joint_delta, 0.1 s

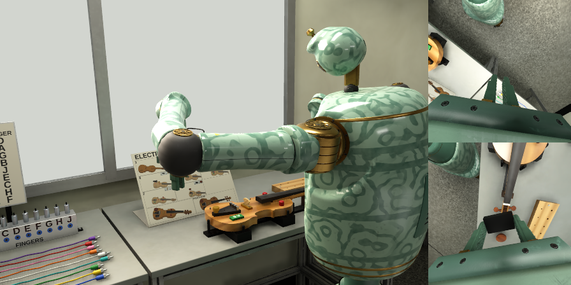R joints 51 97 -52 122 -119 99 -92, 322 -457 228, -1 0 -100, 100 -4 -1, 57. L joints 104 63 -87 114 140 -122 98, 419 299 314, -1 0 -100, -7 100 0, 13. Torso joints 371. Base. Camera -299 1100 684, 58 -78 -23, -81 -59 -3

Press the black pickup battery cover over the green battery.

R500498500501498501502490 B500500500
